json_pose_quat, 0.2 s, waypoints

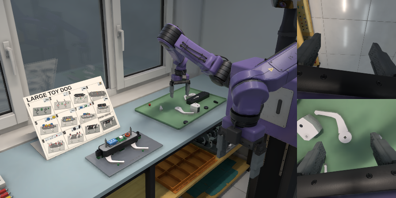R 15 -579 843, 1 1 -100, 95 -33 1, 88. L 492 151 1017, 0 0 -100, 0 100 0, 94. Base. Camera 1026 476 1461, -54 -73 -41, -80 60 -1
{"right": {"position": [0.015, -0.579, 0.843], "rotation": [0.000, -0.815, -0.580, -0.005], "gripper": 0.088}, "left": {"position": [0.492, 0.151, 1.017], "rotation": [0.000, 0.000, -1.000, 0.000], "gripper": 0.094}, "base": [0.000, 0.000, 0.000]}

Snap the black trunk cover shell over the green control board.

{"right": {"position": [-0.074, -0.602, 0.843], "rotation": [0.002, -0.914, -0.406, 0.001]}}
